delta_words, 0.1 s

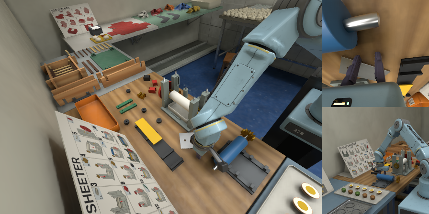R 115 527 263, 0 100 0, -76 0 -65, 34. Base. Camera 539, -4 70 71, 100 6 0

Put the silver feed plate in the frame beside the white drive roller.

R right 13 away 11 tipaway 0 open 1 B500500500
